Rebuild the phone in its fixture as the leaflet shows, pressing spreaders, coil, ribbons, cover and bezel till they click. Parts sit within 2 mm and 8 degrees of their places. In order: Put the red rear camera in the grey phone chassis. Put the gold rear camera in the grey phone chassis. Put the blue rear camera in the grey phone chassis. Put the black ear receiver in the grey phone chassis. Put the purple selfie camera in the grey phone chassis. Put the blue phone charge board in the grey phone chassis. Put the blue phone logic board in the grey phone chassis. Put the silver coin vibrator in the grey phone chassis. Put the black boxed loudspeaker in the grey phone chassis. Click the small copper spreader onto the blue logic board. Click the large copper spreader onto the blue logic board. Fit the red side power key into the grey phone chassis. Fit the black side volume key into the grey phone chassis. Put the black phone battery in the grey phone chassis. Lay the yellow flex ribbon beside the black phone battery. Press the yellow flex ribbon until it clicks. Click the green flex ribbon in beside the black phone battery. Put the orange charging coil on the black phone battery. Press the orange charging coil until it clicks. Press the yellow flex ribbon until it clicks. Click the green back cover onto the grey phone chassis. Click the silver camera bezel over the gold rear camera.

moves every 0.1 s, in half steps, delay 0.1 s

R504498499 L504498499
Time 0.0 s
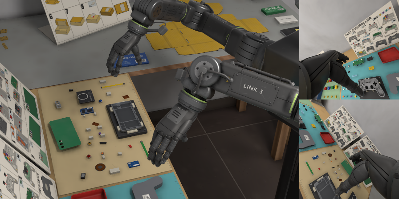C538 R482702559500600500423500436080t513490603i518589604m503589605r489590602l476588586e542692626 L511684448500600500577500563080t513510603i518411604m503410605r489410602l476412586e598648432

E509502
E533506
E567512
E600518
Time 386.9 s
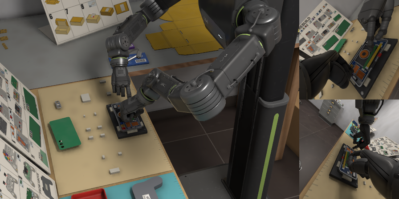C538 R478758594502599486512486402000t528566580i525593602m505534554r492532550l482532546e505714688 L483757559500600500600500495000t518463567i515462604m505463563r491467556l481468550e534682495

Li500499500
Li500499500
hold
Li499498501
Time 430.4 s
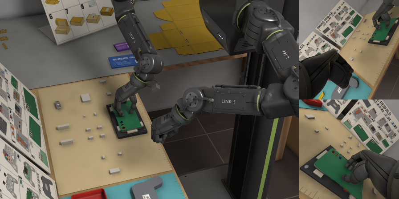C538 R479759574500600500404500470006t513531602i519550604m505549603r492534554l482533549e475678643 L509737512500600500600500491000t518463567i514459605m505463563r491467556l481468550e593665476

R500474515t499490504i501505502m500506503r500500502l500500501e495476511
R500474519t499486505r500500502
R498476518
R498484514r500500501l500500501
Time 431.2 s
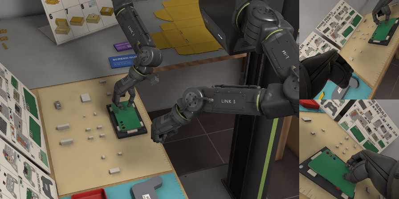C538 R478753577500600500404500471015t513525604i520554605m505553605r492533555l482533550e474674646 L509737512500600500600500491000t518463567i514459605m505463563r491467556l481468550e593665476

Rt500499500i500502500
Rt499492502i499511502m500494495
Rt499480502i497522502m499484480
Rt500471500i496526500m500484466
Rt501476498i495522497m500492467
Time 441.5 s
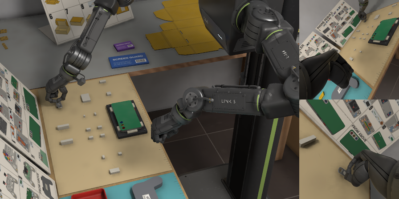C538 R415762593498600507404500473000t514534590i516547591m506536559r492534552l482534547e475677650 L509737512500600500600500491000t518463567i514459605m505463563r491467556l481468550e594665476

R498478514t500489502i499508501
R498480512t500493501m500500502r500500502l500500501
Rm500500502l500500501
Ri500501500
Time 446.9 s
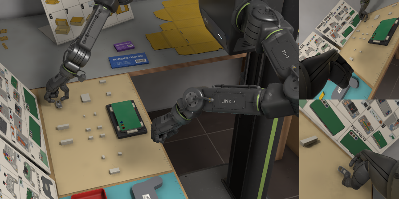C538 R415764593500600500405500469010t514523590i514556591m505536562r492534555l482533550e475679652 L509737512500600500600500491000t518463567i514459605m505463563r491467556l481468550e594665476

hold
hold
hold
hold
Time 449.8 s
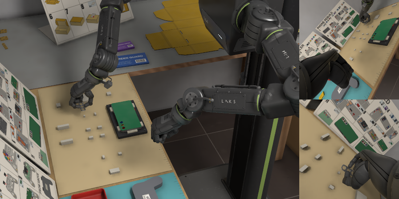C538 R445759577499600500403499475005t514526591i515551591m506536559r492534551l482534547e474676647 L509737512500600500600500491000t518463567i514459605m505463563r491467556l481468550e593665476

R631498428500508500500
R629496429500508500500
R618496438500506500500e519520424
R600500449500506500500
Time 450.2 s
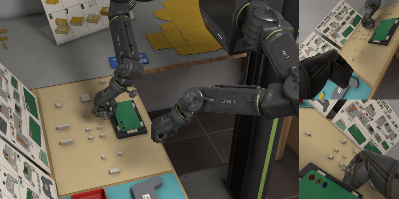C538 R466759565499600500402499479005t514526591i515551591m506536559r492534551l482534547e477680635 L509737512500600500600500491000t518463567i514459605m505463563r491467556l481468550e593665476

R564506470
R534514485
R511516497
R503514503
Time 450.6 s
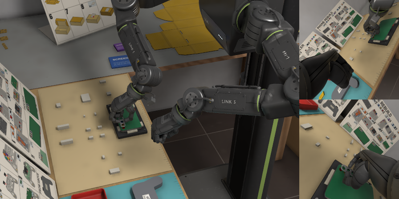C538 R476760559499600500402499481005t514526591i515551591m506536559r492534551l482534547e479683629 L509737512500600500600500491000t518463567i514459605m505463563r491467556l481468550e593665476

hold
hold
hold
R501500503
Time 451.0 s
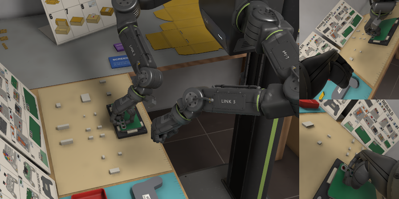C538 R476761560499600500402499481005t514526591i515551591m506536559r492534551l482534547e480683630 L509737512500600500600500491000t518463567i514459605m505463563r491467556l481468550e593665476

hold
hold
R497500503498502499500
R494502505498506499500
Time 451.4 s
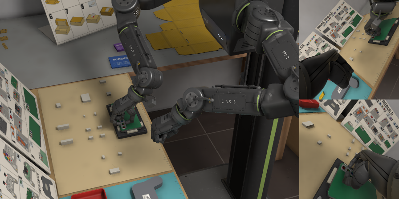C538 R476762560500600500402500481005t514526591i515551591m506536559r492534551l482534547e480684630 L509737512500600500600500491000t518463567i514459605m505463563r491467556l481468550e593665476

hold
R499504504
hold
hold
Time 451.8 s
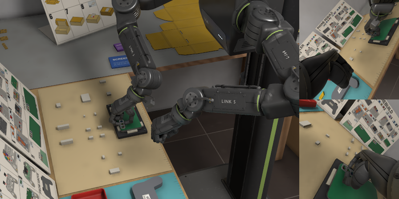C538 R476762560500600499401500484005t515526591i515551591m506536559r492534551l482534547e480684630 L509737512500600500600500491000t518463567i514459605m505463563r491467556l481468550e593665476

hold
R499500502498492499500
R501500503498486499500
R501500503500486500500
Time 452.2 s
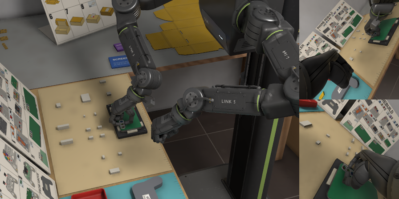C538 R476762560500600499402500481005t515526590i515551591m506536559r492534551l482534547e479684631 L509737512500600500600500491000t518463567i514459605m505463563r491467556l481468550e593665476

R501500503
hold
hold
hold
R501500503498494499500
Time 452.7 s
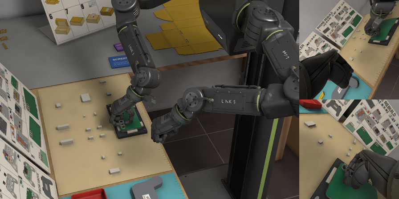C538 R476762560500600499403500477005t515526590i515551591m506536559r492534551l482534547e479684631 L509737512500600500600500491000t518463567i514459605m505463563r491467556l481468550e593665476

R501500503498490499500
R501500503500490500500
hold
hold
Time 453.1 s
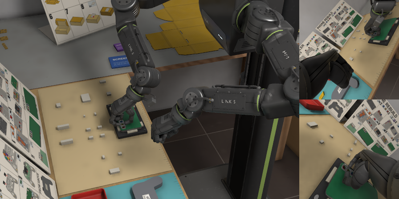C538 R476762560500600499404500473005t515526590i515551591m506536559r492534551l482534547e479683632 L509737512500600500600500491000t518463567i514459605m505463563r491467556l481468550e593665476

hold
Rt500502499i500499500
Rt500501500
Rt500499500i500501500
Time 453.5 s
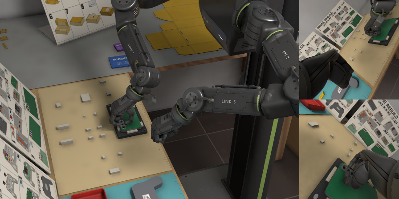C538 R476762560500600499404500472005t515526590i515551591m506536559r492534551l482534547e479683632 L509737512500600500600500491000t518463567i514459605m505463563r491467556l481468550e593665476

Rt500498500i500502500
Rt500497500i500503500
Rt500497500i500503500
Rt499497500i499504500m500500501r500500501l500500501
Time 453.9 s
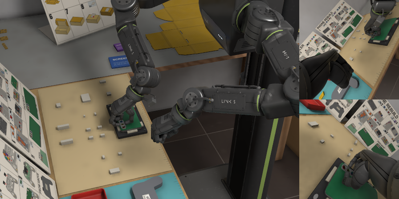C538 R476763560500600499404500472008t515523590i515553591m506536559r492534551l482534547e479683632 L509737512500600500600500491000t518463567i514459605m505463563r491467556l481468550e593665476

Rm500500502r500500502
Rt500499500m500500503r500500503l500499502
Ri500501500r500500502l500499502
R501496503r500500502
R501488503l500500501
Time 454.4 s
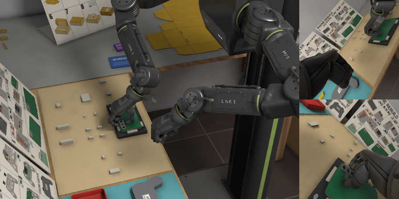C538 R476762560500600499404500472012t514521590i514557592m506536562r492534554l482533549e479683632 L509737512500600500600500491000t518463567i514459605m505463563r491467556l481468550e593665476

R500480506m500500501
R500474513
R498474518502500501500e492478512
R497482516e494480506
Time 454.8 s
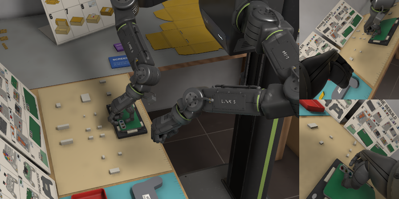C538 R476759561500600499404500472013t515521590i514557592m506536562r492534555l482533550e478681634 L509737512500600500600500491000t518463567i514459605m505463563r491467556l481468550e593665476

R499490510
hold
hold
R503504497t500503500i500497500
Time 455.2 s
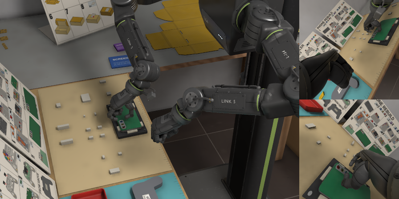C538 R475758562500600500404500472013t515521590i514557592m506536563r492534555l482533550e477679634 L509737512500600500600500491000t518463567i514459605m505463563r491467556l481468550e593665476

R504510493t500505500i501495500
R505516491498502499500
R504518493t500503500i501495500
R504518495t500502500i500495500
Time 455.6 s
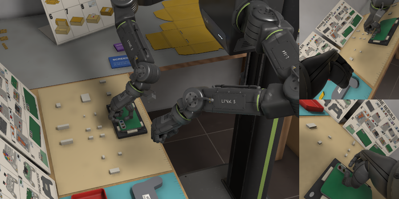C538 R476760561500600500404500473006t515525590i515552592m506536563r492534555l482533550e478681632 L509737512500600500600500491000t518463567i514459605m505463563r491467556l481468550e593665476

R503516499t500502500i500495500
R501514503t500502500i500495500
R501512504t500503500i501495500
R501510504t500503500i501496500
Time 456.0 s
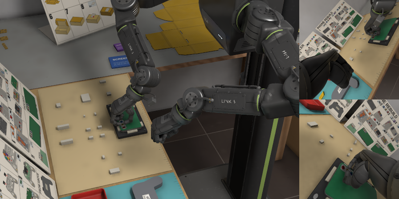C538 R476762560500600499404500473001t515528590i516546591m506536563r492534555l482533550e479683632 L509737512500600500600500491000t518463567i514459605m505463563r491467556l481468550e593665476

Rt500504500i500501500
hold
R499506502t499504501
R499494504t500503501
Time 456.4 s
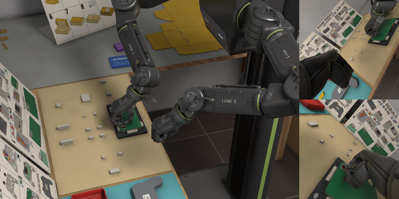C538 R476762560500600499404500473000t515530590i516546590m506536563r492534555l482533550e479683632 L510737512500600500600500491000t518463567i514459605m505463563r491467556l481468550e593665476

R496480505t500503501
R495470511t500504500i499501501
R497464516t500502500i500501501
R501472517t501503498i501496499m500500499
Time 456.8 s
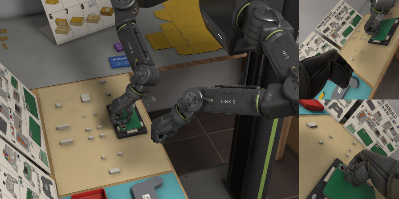C538 R475760561500600500404500473000t515534591i515547591m506536563r492534555l482533550e478681634 L509737512500600500600500491000t518463567i514459605m505463563r491467556l481468550e593665476

Rt501506496i502492496m500500497r500500498l501500498
Rt502509494i502490494
Rt501508495m500500497r500500497
Rm500500497l501500498
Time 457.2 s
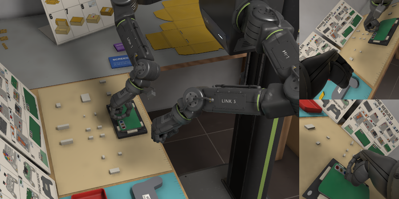C538 R475757562500600500404500473000t514536589i516544591m506536560r492534553l482533548e477680635 L509737512500600500600500491000t518463567i514459605m505463563r491467556l481468550e593665476

Rr500500498
R501496509t501506497i501494496l500500499e498490499
R502492521500498500500t500495500i499505499m500500502r500500501l500500501
R498484546500494500500t499483502i498517501m500500504r499501503
